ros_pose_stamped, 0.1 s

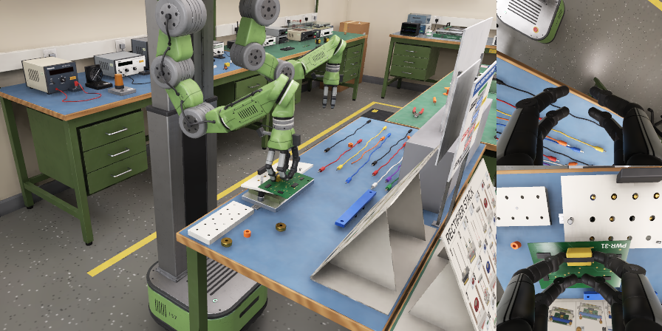R 428 -146 920, 8 0 -100, -1 100 0, 37, tips 18 -26 147, 18 27 147, -18 10 142, -18 -10 142. L 218 579 930, 0 0 -100, -45 89 0, 30, tips 19 23 146, 18 -23 147, -18 -23 146, -18 23 146. Base. Camera 978 -1106 1472, -52 74 -43, 81 59 3
right_pose: {position: {x: 0.4280, y: -0.1456, z: 0.9197}, orientation: {x: -0.004, y: 0.999, z: -0.002, w: 0.041}}
right_gripper: {position: 0.0366}
right_thumb: {thumb_x: 0.0184, thumb_y: -0.0257, thumb_z: 0.1468}
right_index: {index_x: 0.0184, index_y: 0.0269, index_z: 0.1467}
right_middle: {middle_x: -0.0184, middle_y: 0.0102, middle_z: 0.1422}
right_ring: {ring_x: -0.0184, ring_y: -0.0103, ring_z: 0.1419}
left_pose: {position: {x: 0.2182, y: 0.5790, z: 0.9303}, orientation: {x: 0.232, y: -0.973, z: 0.001, w: 0.001}}
left_gripper: {position: 0.0299}
left_thumb: {thumb_x: 0.0187, thumb_y: 0.0226, thumb_z: 0.1462}
left_index: {index_x: 0.0184, index_y: -0.0233, index_z: 0.1468}
left_middle: {middle_x: -0.0184, middle_y: -0.0233, middle_z: 0.1463}
left_ring: {ring_x: -0.0184, ring_y: 0.0229, ring_z: 0.1463}
base: {forward: 0.0000, left: 0.0000, turn_left: 0.000}

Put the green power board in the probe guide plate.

right_pose: {position: {x: 0.3949, y: -0.1038, z: 0.9343}, orientation: {x: -0.004, y: 0.999, z: 0.001, w: 0.046}}
right_gripper: {position: 0.0214}
right_thumb: {thumb_x: 0.0184, thumb_y: -0.0097, thumb_z: 0.1417}
right_index: {index_x: 0.0184, index_y: 0.0050, index_z: 0.1398}
right_middle: {middle_x: -0.0184, middle_y: 0.0059, middle_z: 0.1400}
right_ring: {ring_x: -0.0184, ring_y: -0.0054, ring_z: 0.1409}
left_pose: {position: {x: 0.2182, y: 0.5790, z: 0.9304}, orientation: {x: 0.233, y: -0.973, z: 0.001, w: 0.001}}
left_gripper: {position: 0.0300}
left_thumb: {thumb_x: 0.0187, thumb_y: 0.0226, thumb_z: 0.1459}
left_index: {index_x: 0.0184, index_y: -0.0237, index_z: 0.1468}
left_middle: {middle_x: -0.0184, middle_y: -0.0234, middle_z: 0.1463}
left_ring: {ring_x: -0.0184, ring_y: 0.0226, ring_z: 0.1459}
